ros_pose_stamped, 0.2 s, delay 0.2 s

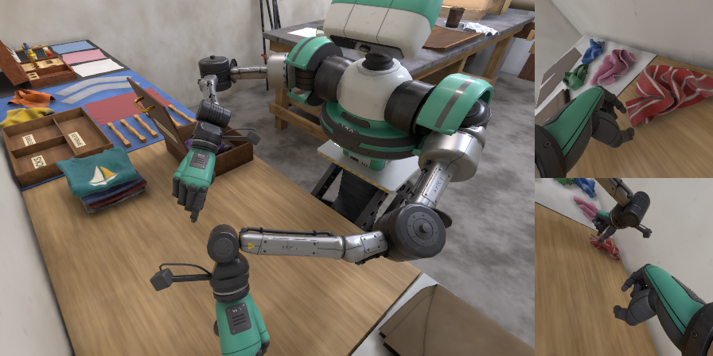R 552 -80 157, 29 -1 -96, 69 70 20, 19, tips 15 23 124, 15 71 125, 6 43 74, -10 40 66, -21 39 59. L 661 191 61, 9 -3 -100, -31 -95 0, 19, tips 15 -23 124, 15 -71 125, 7 -43 75, -10 -40 66, -21 -39 60. Base. Camera 749 384 641, -51 -59 -63, -75 66 0
right_pose: {position: {x: 0.5523, y: -0.0803, z: 0.1569}, orientation: {x: 0.386, y: 0.911, z: 0.055, w: 0.136}}
right_gripper: {position: 0.0190}
right_thumb: {thumb_x: 0.0150, thumb_y: 0.0231, thumb_z: 0.1239}
right_index: {index_x: 0.0152, index_y: 0.0707, index_z: 0.1252}
right_middle: {middle_x: 0.0061, middle_y: 0.0434, middle_z: 0.0741}
right_ring: {ring_x: -0.0096, ring_y: 0.0401, ring_z: 0.0656}
right_little: {little_x: -0.0211, little_y: 0.0388, little_z: 0.0594}
left_pose: {position: {x: 0.6613, y: 0.1907, z: 0.0606}, orientation: {x: 0.986, y: -0.158, z: 0.047, w: 0.008}}
left_gripper: {position: 0.0191}
left_thumb: {thumb_x: 0.0148, thumb_y: -0.0228, thumb_z: 0.1240}
left_index: {index_x: 0.0154, index_y: -0.0706, index_z: 0.1254}
left_middle: {middle_x: 0.0065, middle_y: -0.0433, middle_z: 0.0745}
left_ring: {ring_x: -0.0098, ring_y: -0.0404, ring_z: 0.0664}
left_little: {little_x: -0.0209, little_y: -0.0388, little_z: 0.0597}
base: {forward: 0.0000, left: 0.0000, turn_left: 0.000}

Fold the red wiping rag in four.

right_gripper: {position: 0.0188}
right_thumb: {thumb_x: 0.0151, thumb_y: 0.0235, thumb_z: 0.1239}
right_index: {index_x: 0.0150, index_y: 0.0708, index_z: 0.1251}
right_middle: {middle_x: 0.0065, middle_y: 0.0433, middle_z: 0.0743}
right_ring: {ring_x: -0.0104, ring_y: 0.0401, ring_z: 0.0663}
right_little: {little_x: -0.0208, little_y: 0.0388, little_z: 0.0595}
left_pose: {position: {x: 0.6623, y: 0.1913, z: 0.0476}, orientation: {x: 0.986, y: -0.158, z: 0.045, w: 0.012}}
left_thumb: {thumb_x: 0.0148, thumb_y: -0.0233, thumb_z: 0.1241}
left_index: {index_x: 0.0153, index_y: -0.0706, index_z: 0.1254}
left_middle: {middle_x: 0.0060, middle_y: -0.0436, middle_z: 0.0740}
left_ring: {ring_x: -0.0099, ring_y: -0.0405, ring_z: 0.0668}
left_little: {little_x: -0.0212, little_y: -0.0393, little_z: 0.0593}
base: {forward: -0.0001, left: -0.0001, turn_left: 0.000}
